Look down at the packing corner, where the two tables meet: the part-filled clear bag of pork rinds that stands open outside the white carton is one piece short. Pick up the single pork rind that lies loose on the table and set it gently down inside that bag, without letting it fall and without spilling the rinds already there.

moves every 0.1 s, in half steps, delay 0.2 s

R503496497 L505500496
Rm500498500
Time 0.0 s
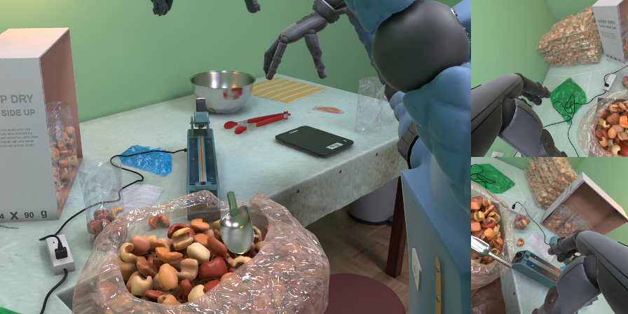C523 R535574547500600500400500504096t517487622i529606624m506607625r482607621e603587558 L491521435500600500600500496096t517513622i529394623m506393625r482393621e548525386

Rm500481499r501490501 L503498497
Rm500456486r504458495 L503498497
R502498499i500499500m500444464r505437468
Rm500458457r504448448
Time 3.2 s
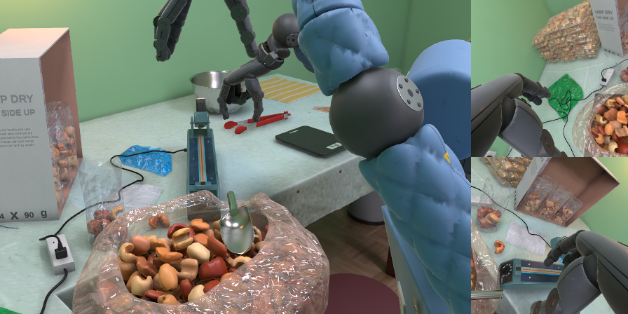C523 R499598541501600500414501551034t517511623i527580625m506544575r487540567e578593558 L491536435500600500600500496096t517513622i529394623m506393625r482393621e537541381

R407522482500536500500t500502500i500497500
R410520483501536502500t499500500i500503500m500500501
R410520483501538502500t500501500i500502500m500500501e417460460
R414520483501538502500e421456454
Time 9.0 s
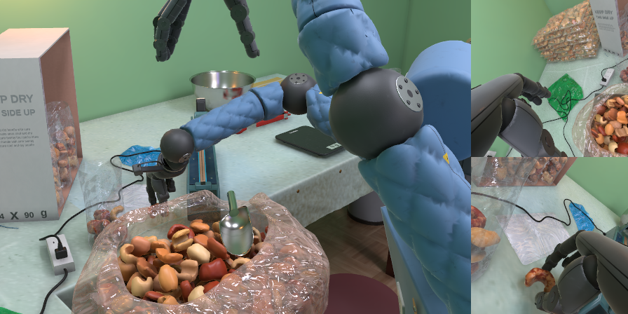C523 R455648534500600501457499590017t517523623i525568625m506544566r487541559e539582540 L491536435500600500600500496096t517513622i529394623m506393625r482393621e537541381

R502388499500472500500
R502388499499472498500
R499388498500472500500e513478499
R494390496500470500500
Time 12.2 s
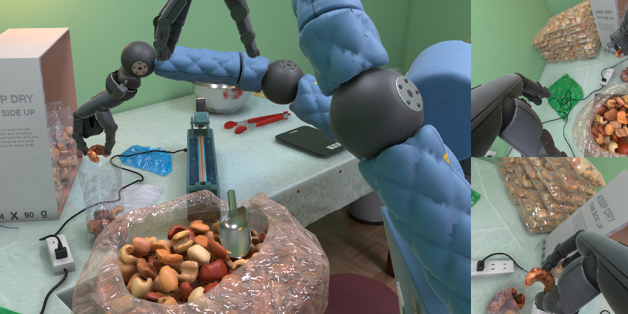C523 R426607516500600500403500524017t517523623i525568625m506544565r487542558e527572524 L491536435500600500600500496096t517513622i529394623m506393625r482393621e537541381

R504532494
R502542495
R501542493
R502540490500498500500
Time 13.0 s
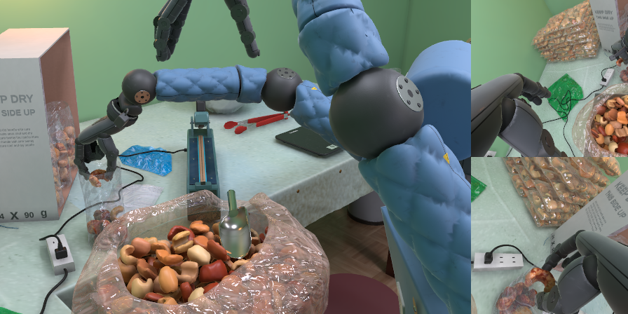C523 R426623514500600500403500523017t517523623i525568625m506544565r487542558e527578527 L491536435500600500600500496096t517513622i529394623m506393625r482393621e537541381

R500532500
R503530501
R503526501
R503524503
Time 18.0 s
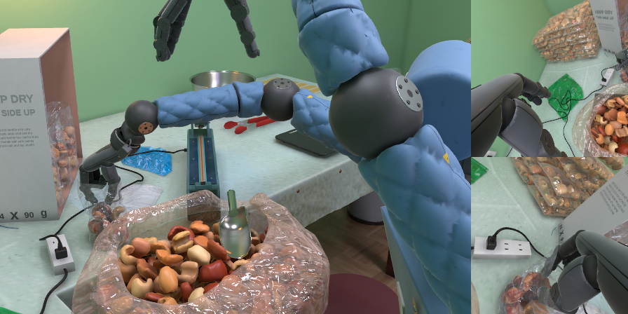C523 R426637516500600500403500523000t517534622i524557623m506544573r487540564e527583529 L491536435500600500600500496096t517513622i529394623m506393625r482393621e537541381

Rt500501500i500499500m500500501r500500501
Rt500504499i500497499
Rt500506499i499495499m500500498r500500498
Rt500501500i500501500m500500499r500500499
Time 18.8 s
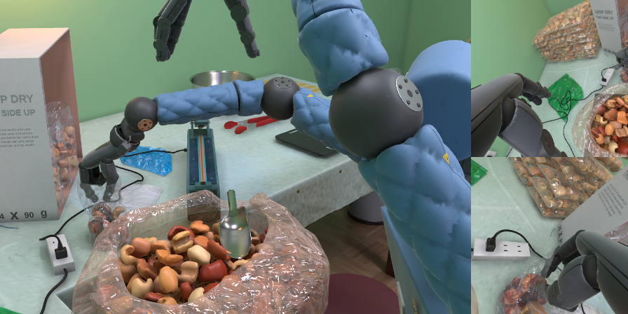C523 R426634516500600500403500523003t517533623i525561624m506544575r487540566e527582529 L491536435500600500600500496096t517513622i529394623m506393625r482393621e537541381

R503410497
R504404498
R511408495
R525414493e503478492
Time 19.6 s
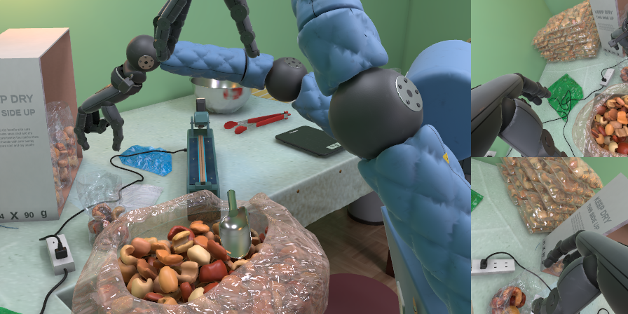C523 R433601514500600500403500523031t517514624i526579625m506544575r487540567e533569529 L491536435500600500600500496096t517513622i529394623m506393625r482393621e537541381

R536486489
hold
hold
hold
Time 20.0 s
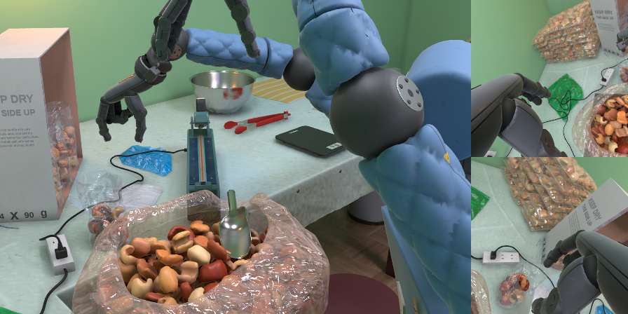C523 R443597512500600500403500523031t517514624i526579625m506544575r487540567e539567533 L491536435500600500600500496096t517513622i529394623m506393625r482393621e537541381

R504496498
hold
hold
hold
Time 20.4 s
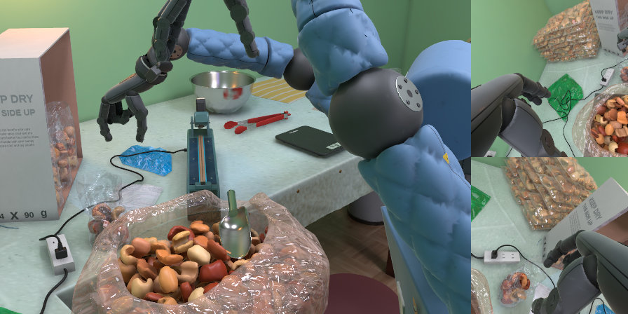C523 R443597512500600500403500523031t517514624i526579625m506544575r487540567e539567533 L491536435500600500600500496096t517513622i529394623m506393625r482393621e537541381

hold
hold
hold
hold
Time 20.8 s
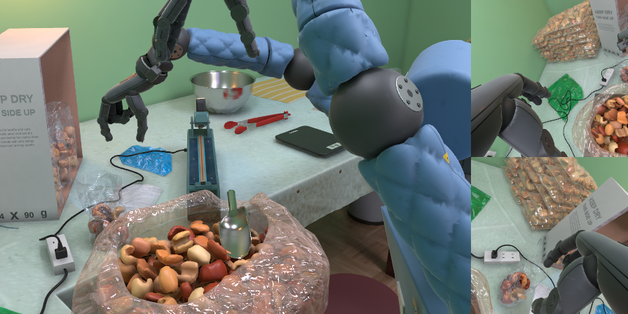C523 R443597512500600500403500523031t517514624i526579625m506544575r487540567e539567533 L491536435500600500600500496096t517513622i529394623m506393625r482393621e537541381

hold
hold
hold
hold
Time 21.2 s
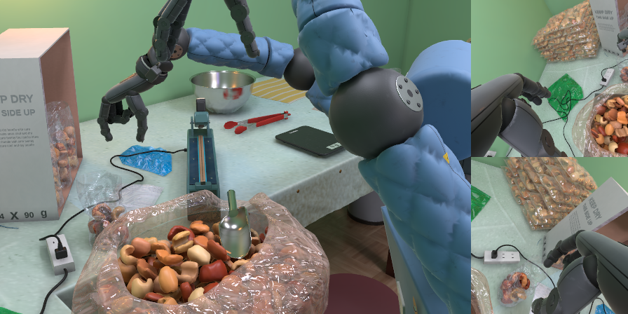C523 R443597512500600500403500523031t517514624i526579625m506544575r487540567e539567533 L491536435500600500600500496096t517513622i529394623m506393625r482393621e537541381

done
